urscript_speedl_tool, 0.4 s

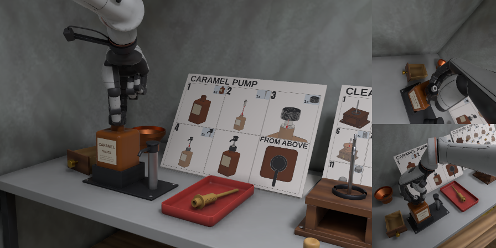R -172 220 1077, 0 100 0, -8 0 100, 35, tips 21 39 176, 34 94 178, 9 95 177, -14 60 80, -31 59 72. Camera 400, 0 22 98, 100 -2 0

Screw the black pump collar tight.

speedl(in_tool([0.002, -0.001, 0.000, 0.02, -0.01, 0.88]), a=5)
rq_move(218)
set_thumb([0.000, -0.010, 0.005])
set_index([-0.001, 0.003, 0.001])
set_middle([0.001, 0.004, 0.001])
set_ring([0.000, 0.000, 0.000])
set_little([0.000, 0.000, 0.000])
